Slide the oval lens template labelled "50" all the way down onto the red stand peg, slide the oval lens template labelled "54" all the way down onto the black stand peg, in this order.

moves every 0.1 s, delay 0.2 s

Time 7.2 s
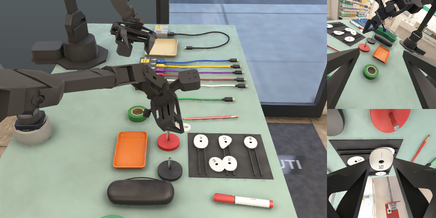C537 R514647417549586515488490599034 L485622478524515404413459472066

R492510505
hold
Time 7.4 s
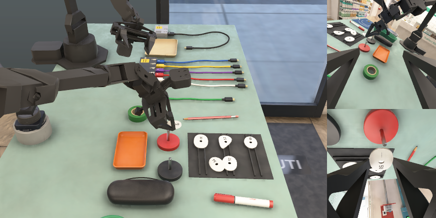C537 R508648420547587517483490598034 L485622478524515404413459472066

hold
hold
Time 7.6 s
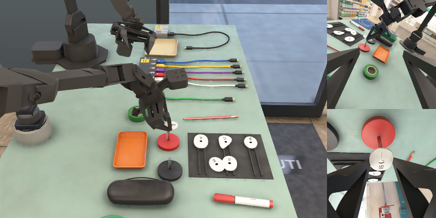C537 R507651421545588517482491598034 L485622478524515404413459472066

R500498505501498499500
R502500507501497498500
